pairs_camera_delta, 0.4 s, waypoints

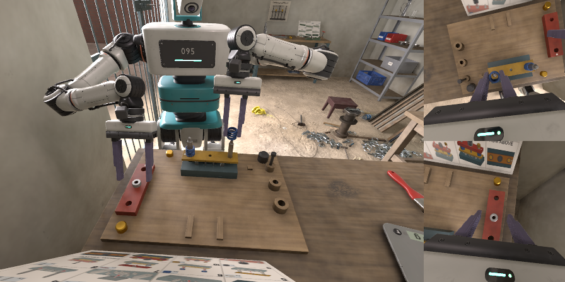R -231 105 581, -3 98 20, -100 -4 2, 76. L 64 -28 605, -5 92 38, -99 -8 6, 30. Base. Camera 1390, 3 -80 -60

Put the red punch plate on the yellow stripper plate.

R: position x=-1 y=+28 z=+22 rotation rx=+0.6 ry=-0.3 rz=+1.2 | L: position x=+0 y=+19 z=+13 rotation rx=-0.6 ry=-0.4 rz=+0.3 grip=-10 | base forward=+0 left=+0 turn_left=+0.0
